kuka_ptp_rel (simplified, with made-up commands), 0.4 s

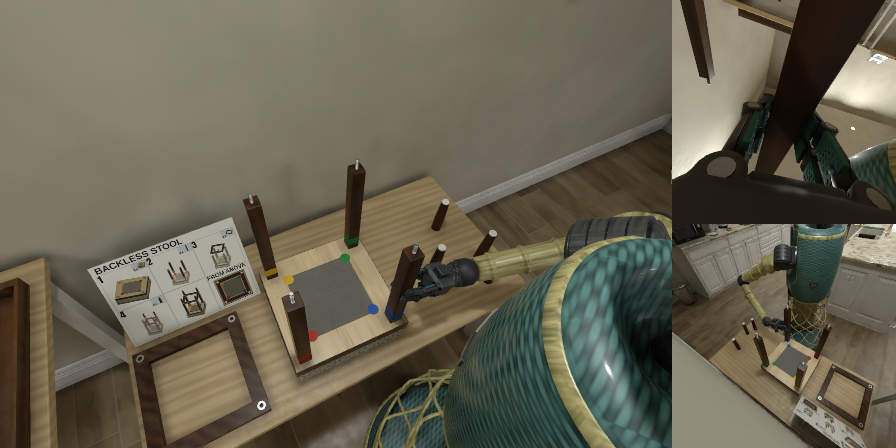R joints 141 127 -13 128 1 -43 -152, 367 -183 302, 49 80 34, -85 52 0, 38. Torso joints 627. Base. Camera 277 292 1181, 33 -50 -80, -83 -56 1

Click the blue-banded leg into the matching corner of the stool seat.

PTP_REL {A1 0.43, A2 0.35, A3 -0.52, A4 -0.70, A5 -0.36, A6 -0.36, A7 0.05}
GRIP(0.0)
